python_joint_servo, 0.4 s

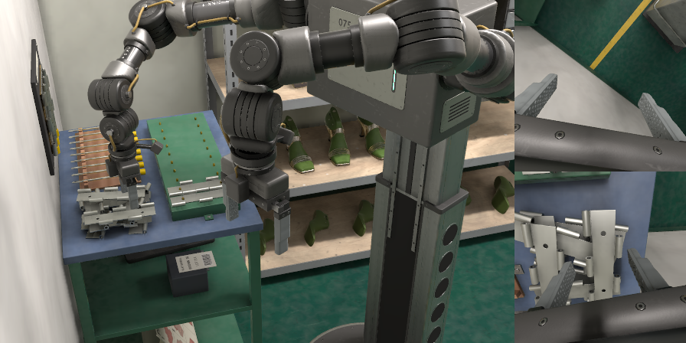R joints 72 58 -99 88 -65 -8 135, 474 -464 91, 0 0 -100, 28 96 0, 72. L joints 121 14 -123 79 -72 34 151, 601 186 415, 0 0 -100, 0 100 0, 110. Torso joints 883. Base. Camera 1184 882 1105, -54 -64 -54, -75 66 -2
right.servo_j([1.263, 1.005, -1.734, 1.534, -1.138, -0.148, 2.364])
right.gripper.move(0.072)
left.servo_j([2.118, 0.243, -2.152, 1.376, -1.252, 0.601, 2.644])
left.gripper.move(0.110)
torso.move(0.883)
base.move(0.000, 0.000, 0.000)

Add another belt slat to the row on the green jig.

right.servo_j([1.250, 0.980, -1.695, 1.470, -1.161, -0.135, 2.538])
